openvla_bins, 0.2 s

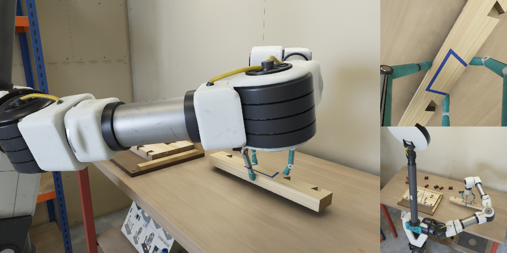R 190 125 770, 2 97 26, 79 -17 58, 83, tips 0 -31 199, 46 33 199, -46 33 199. Base. Camera 1215, -2 -97 -26

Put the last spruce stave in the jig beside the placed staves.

108 102 132 128 128 128 99 128 128 128 128 128 128 128 128 128 128 128 128
